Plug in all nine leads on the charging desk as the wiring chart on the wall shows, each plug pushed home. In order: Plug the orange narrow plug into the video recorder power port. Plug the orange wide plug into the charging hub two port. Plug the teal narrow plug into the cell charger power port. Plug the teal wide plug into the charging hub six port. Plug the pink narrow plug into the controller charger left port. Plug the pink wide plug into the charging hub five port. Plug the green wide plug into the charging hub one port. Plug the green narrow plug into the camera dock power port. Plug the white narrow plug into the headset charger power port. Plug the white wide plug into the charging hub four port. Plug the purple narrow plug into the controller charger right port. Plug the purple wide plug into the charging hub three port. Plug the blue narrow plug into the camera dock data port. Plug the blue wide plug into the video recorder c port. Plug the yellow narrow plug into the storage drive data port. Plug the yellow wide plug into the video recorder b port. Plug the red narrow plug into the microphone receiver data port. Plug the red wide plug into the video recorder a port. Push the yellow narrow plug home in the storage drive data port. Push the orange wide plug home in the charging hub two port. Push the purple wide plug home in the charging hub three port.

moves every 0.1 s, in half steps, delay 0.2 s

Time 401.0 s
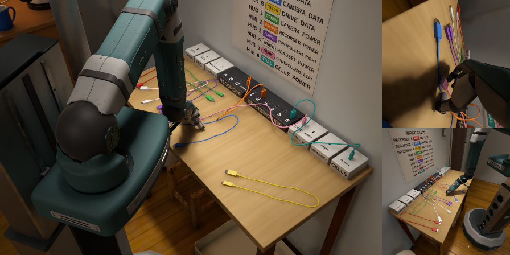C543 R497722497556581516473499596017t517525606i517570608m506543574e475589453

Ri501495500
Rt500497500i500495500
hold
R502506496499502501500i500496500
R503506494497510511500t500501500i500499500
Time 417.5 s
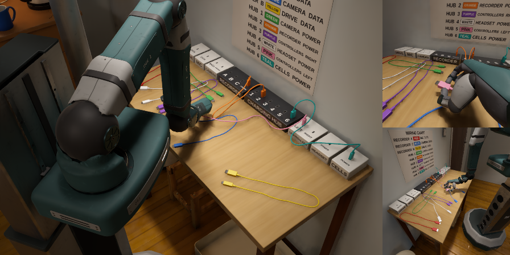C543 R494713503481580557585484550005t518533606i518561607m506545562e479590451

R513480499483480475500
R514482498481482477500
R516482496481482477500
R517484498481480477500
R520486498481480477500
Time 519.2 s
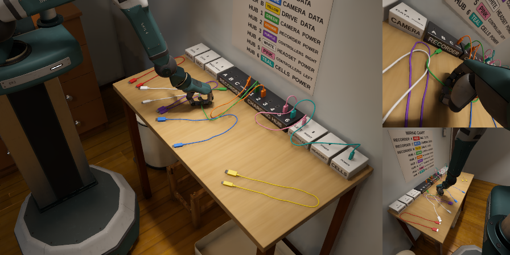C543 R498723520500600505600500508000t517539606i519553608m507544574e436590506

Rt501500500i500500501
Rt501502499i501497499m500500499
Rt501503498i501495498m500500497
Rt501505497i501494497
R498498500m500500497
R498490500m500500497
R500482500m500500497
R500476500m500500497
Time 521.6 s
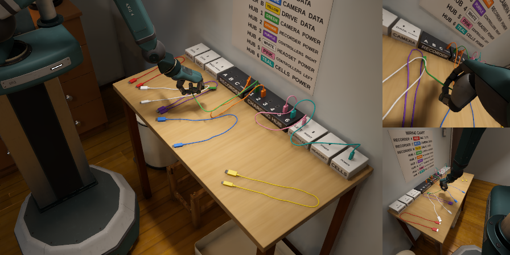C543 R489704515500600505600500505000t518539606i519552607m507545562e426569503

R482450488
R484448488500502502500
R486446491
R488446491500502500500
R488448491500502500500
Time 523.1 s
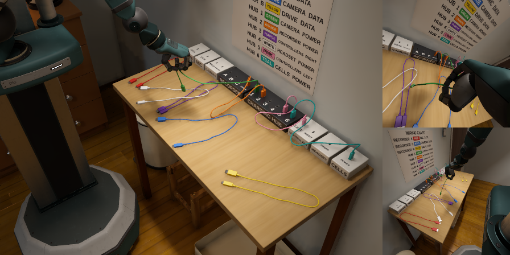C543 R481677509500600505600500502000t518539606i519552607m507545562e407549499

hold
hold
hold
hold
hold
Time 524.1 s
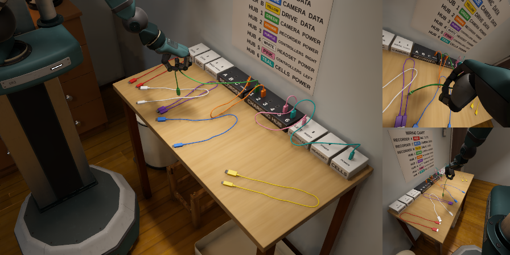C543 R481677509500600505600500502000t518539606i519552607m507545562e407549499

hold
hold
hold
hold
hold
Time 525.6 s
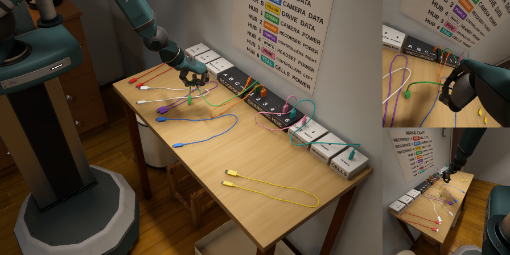C543 R496694507499600505600501499000t518539606i519552607m507545562e423565499

R521524496
R513516497500502498500
R507508497
R502504500
R500502500500500500500
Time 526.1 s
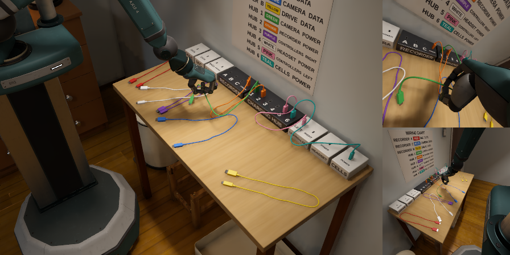C543 R502700506500600505600500498000t518539606i519552607m507545562e428572498

hold
hold
R500498500
hold
hold
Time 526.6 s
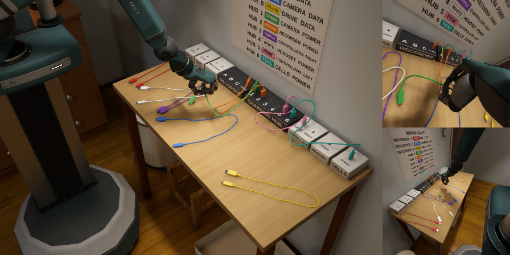C543 R502700506500600505600500498000t518539606i519552607m507545562e428572498

R506510483501502488500
R512518466500506473500
R513522458499506467500
R511524457499506467500
R511526459499506467500
R511526457497506467500
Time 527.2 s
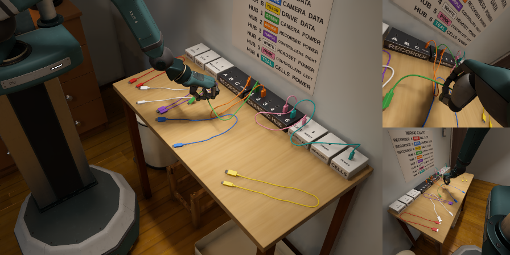C543 R505704500518598504598482495000t518539606i519552607m507545562e431578494

R511528459497506467500
R511530459497506467500
R510530461497506469500
R510530461497506469500
R509524469496506472500
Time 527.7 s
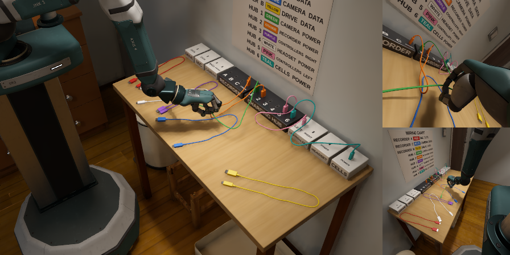C543 R509711489547588500588454490000t518539606i519552607m507545562e437594489

R505518477496504481500
R501510486498502489500
hold
hold
hold
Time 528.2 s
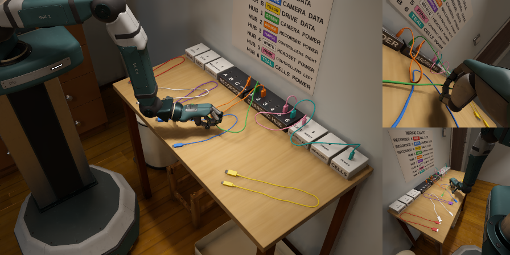C543 R511715483561579497578439488000t518539606i519552607m507545562e439604486

hold
Rt500503498i500498498m500500501
Rt500497500i499505500m500499505
Rt499490502i498513501m499499509
Rt500490500i498514501m499499509
Rt500490501i499511501
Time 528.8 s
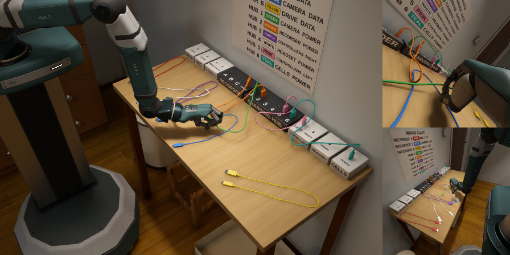C543 R511715483561579496578439488000t517536606i519557607m507544567e439604486

Rt500495500m500500503
Ri500501500m500500502
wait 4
R496498501
R489488502
R481474502
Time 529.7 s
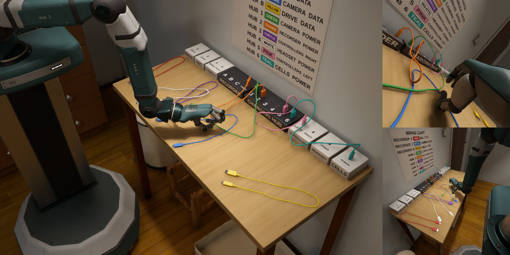C543 R511715483561579496578439488014t517527606i517567608m506543574e439604486

R479464502496498507500
R484462500487496520500
R489466502483492529500
R490470506483490531500
R491474512483488531500
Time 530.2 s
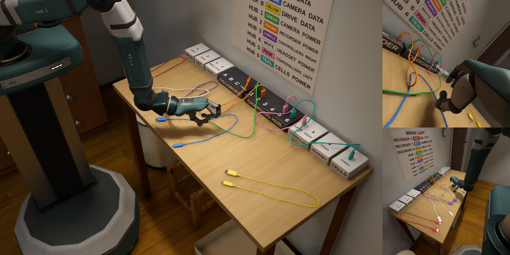C543 R507708483554584493584446494014t517527606i517567608m506543574e436590487

R494480519485486532500
R495488523485484530500
R496494528485482530500
R495496532485480530500
R495498534486480528500
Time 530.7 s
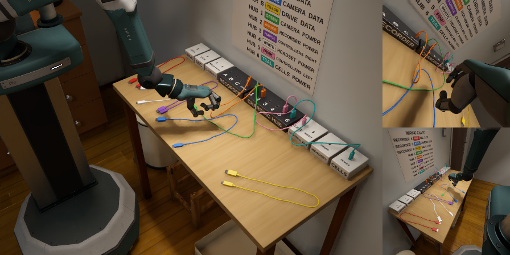C543 R504703487531594485595471511014t517527606i517567608m506543574e431577490

R497500534486480526500
R497502534488478528500
R498500526491484521500
R499498514
R499498504500498502500
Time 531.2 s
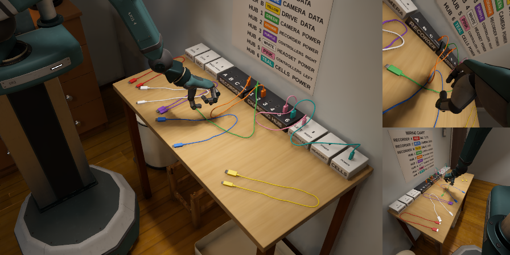C543 R502703495510597476595498532014t517527606i517567608m506543574e429574495

hold
Rt500501500i500499500
R485506523502498500500t500502499i500498499
R461512555504492501500t500505498i500495498m500500498
R447522574504490501500t500502499i500498499m501500500
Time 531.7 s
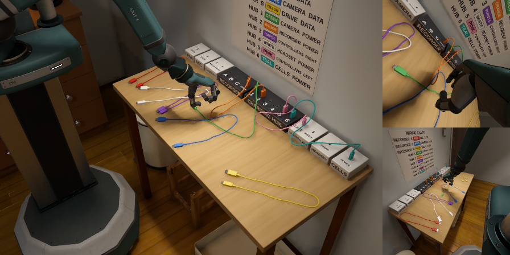C543 R502703497509597476594500534013t517527606i517567608m506543574e429574496

R445532576504490501500t500503499i500496499m500500498
R459542557503492503500t500499501i500500501m500500501
R481546529503498503500i500501501
R494538509
hold
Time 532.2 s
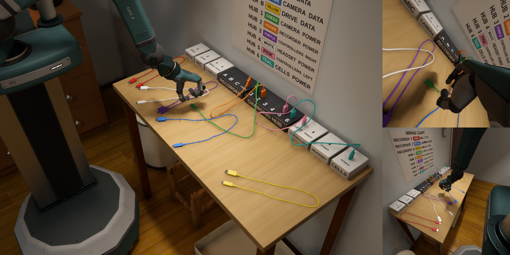C543 R490711513509597479591500541008t517530605i518563607m506543573e431578505

R500502502
hold
hold
R507510504500498500500
R518528510498496498500
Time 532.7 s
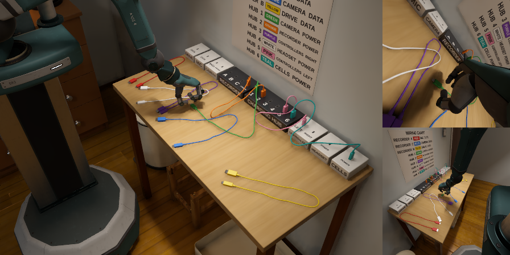C543 R490715513509598480592500540010t517529606i518564608m506543574e432579505

R518536510498494498500
R511530506498496500500
R503520503
R500514500
R500508500
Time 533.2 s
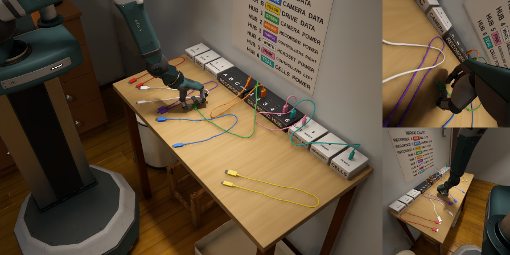C543 R493722515510597479590500543010t517529606i518565608m506543574e435587506

hold
Ri499501501
hold
Rt500501501
Rt500504500i500496501
R498506500t500505500
hold
Ri500496501
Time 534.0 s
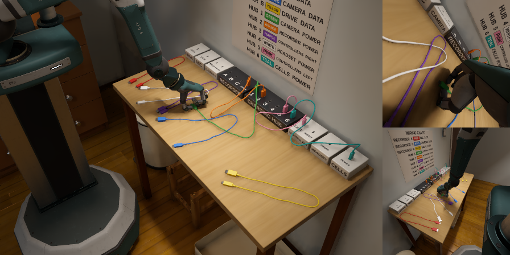C543 R493723515510597479590500543007t517531606i518563607m506543574e435588506

Rt500502500i500496501
Rt500497500
Rt500499499i500499500
Rt501502498i501498499m500500498
Rt501505498i501497498m500500497
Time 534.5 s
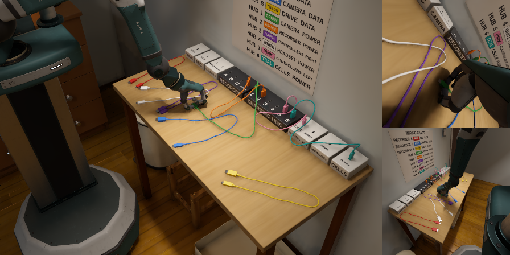C543 R494723515511597479590499543004t517533606i518559607m506543574e435587506

Rm500500497
Rt500504499i500496499m500500497
Rm500500497
Rm500500497
Ri501495499m500500497
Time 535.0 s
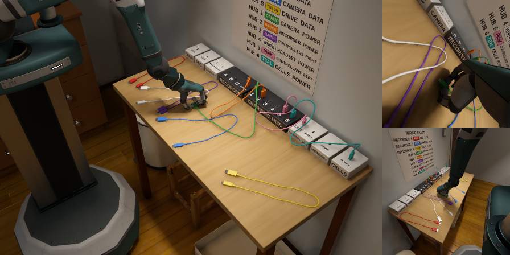C543 R493723515510597479590499543002t518534605i518559606m506543570e435588506

Rm500500497
Rm500500497
R497506497505508503500
R497506495513520507500t500504498m500501498
R497506495519526508500
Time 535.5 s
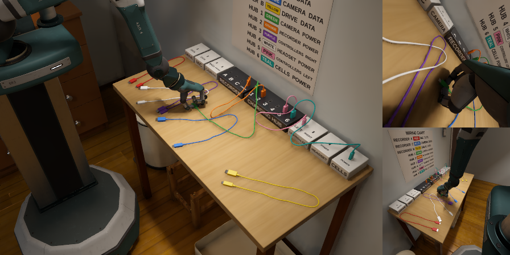C543 R493723515510597480591499542002t518534606i519559607m506543565e435588506

R497506495521530509500
R497506495521530507500
R497506495521530505500
R497506495521530505500
R497506495522530503500
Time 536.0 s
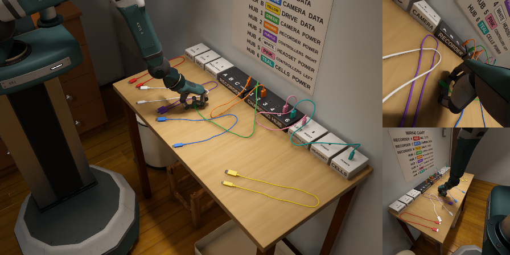C543 R493723516502600496598499519002t518534606i519558607m506544564e435588505

R497506495522532501500
R497504495522532501500
R497504497523530499500
R497506497523530499500
R497506497523530497500
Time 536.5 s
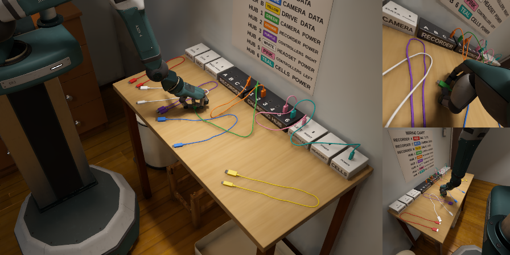C543 R493723516502599516600499491002t518534605i519559607m506544564e435588504

R497506497524528495500
R496506499524528493500
R496506499524528491500
R498506500524526491500
R498506500525526489500
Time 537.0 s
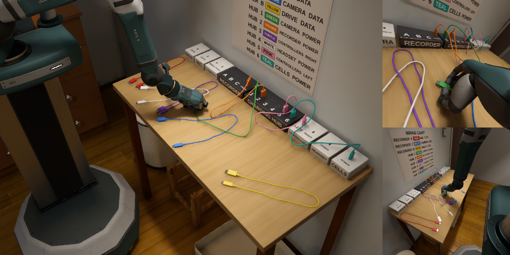C543 R493723517514593535594499465002t517535605i519558607m506544564e436591503

R496506499525524487500
R496506499526522485500
R498506500526522483500
R498508498529520482500
R498508498529518482500t501504500i501494498m500501499
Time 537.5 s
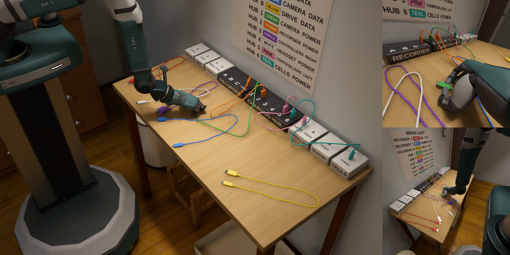C543 R493723517533580550584499446001t517535605i519559607m506544564e438596503

R498506500527516479500
R498506500520512484500
hold
R498506500504502499500
hold
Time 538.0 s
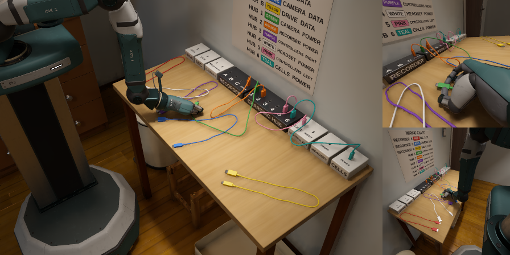C543 R494722517551562559576499435002t518534606i519558608m506545563e439604503

hold
Rt501510495i502490494m500499501
Rt502515492i503485490
R498502502t501516491
R498494502t502517491i502484489m501501500
R500486502494496501500
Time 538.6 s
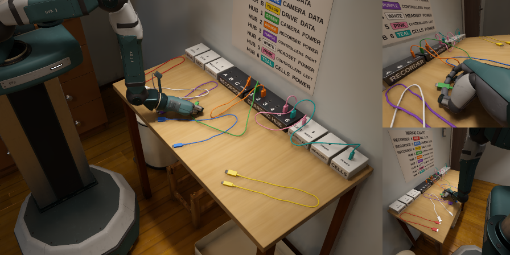C543 R494722517552562559576499435001t518535606i519558608m506544563e439604503

R500478500479488502500t502515493i503485491
R500474500471484504500t501510495i502489493m500500499
R502472500469482503500t501507497i501491495
R500474502469480503500
R500476502469480503500
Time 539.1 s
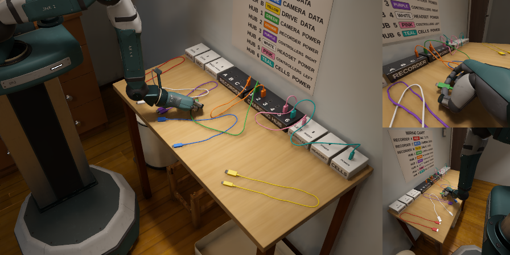C543 R494718517545571553581491443002t518535606i518558608m507545563e438596503

R502476500469480503500
R504478499469480503500
R506478499471480504500
R509480498471478504500
R511482498469478503500
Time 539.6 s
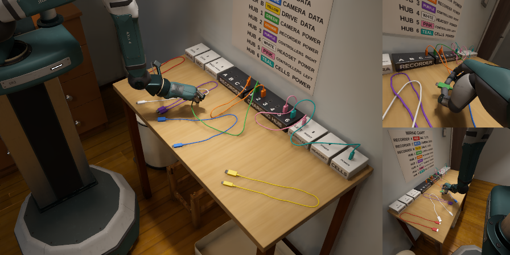C543 R494712516535586538591480463002t518535606i518558608m507545562e435586503

R513484497471478504500
R515484495471478504500
R515484495471478504500
R515484495471478502500
R517488496471476504500
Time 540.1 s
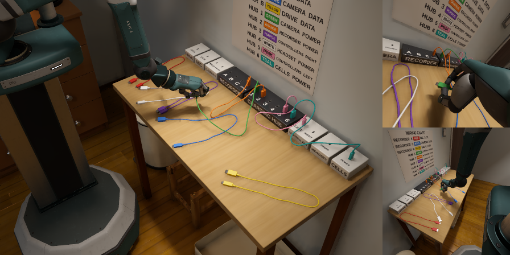C543 R497708515526595518596476489002t518535607i518558608m507545562e432580502

R520488494471476504500
R520488492472476504500
R520490492472476504500
R520490492473476502500
R520490494473476502500
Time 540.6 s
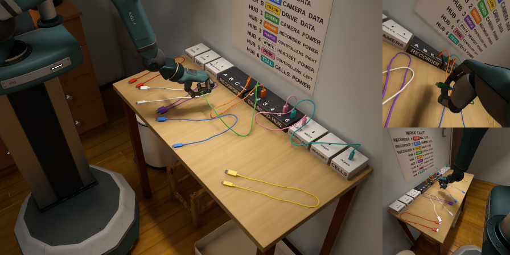C543 R502705512521598497596480517002t518535607i518558608m507545562e431577502

R520490494472476504500
R522490493472474504500
R520490492472474504500
R520490492475474503500
R522490495475474503500
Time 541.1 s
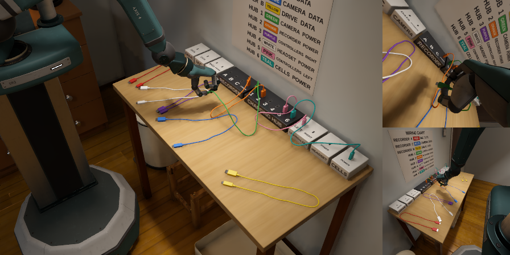C543 R507702510521595477590490543002t518535607i518558608m507545562e430576502

R515492495481480502500
hold
hold
R500500500500500500500
R500500500
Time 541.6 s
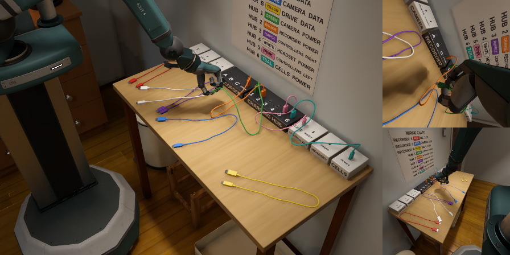C543 R511701508525591465582500557002t518535607i518558608m507545562e430576502

B496500500
B485500500
B471500501
B458500501
B448500502
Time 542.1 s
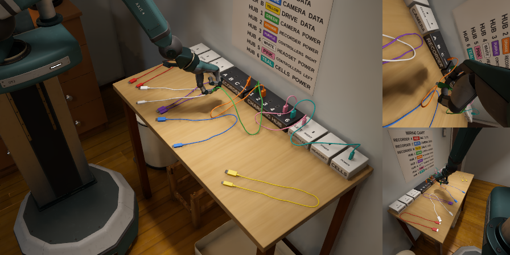C543 R508701513524591466582500557002t518535607i518558608m507545562e427576507

B442500502
B439500502
B439500501
B444500501
Rt499507497i502491494 B452500502
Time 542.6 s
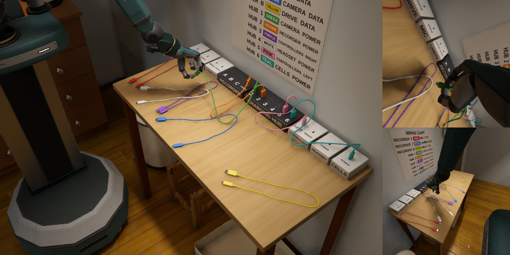C543 R491701539525591466582500558002t518535607i518558608m507545562e410576533

B464500501
B478500501
hold
hold
hold
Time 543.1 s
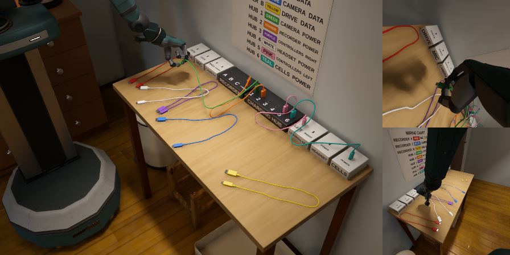C543 R481700554525590466581500558002t517535606i518558608m507545562e401576547

hold
hold
hold
R532482513500498500500
R566466527500496500500
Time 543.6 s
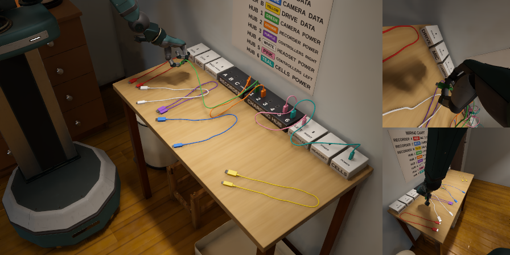C543 R482701553525591466581500558002t517535606i518558608m507545562e401576547

R584470527
R590482521500498500500
R593488515t502508496
R593492513t502510495i502489493
R591502515t502511494i503488492
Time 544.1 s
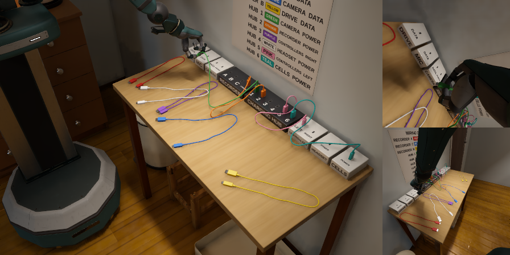C543 R503695559525591466580500560002t517535606i518558608m507545562e405585549

R587514516t502513494i503486491
R566536515t502515493i503485490
R542554512t502516492i504484489
R522552509500498498500
R511540507
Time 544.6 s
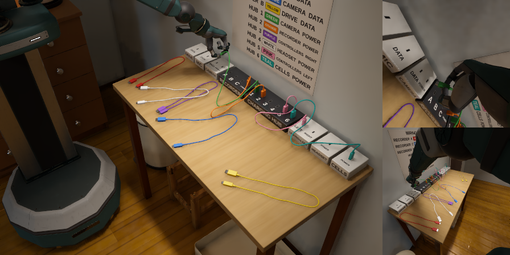C543 R522701562525591466580501560001t517535606i519558608m507545562e410611550

R503522505t502514493i503486491
Rt501510496i502489494
Rt501506498i502492496
Rt501507497
R500502498500500498500
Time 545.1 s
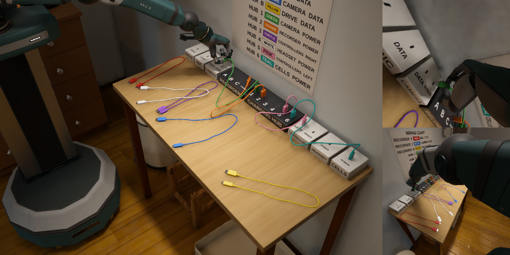C543 R524706564525591466580500560001t517535607i519557607m507545562e410619550

R503506497498496491500t501507497i501493496
R505512497494492482500
R505514497493490478500
R505514497493492478500
R503512497
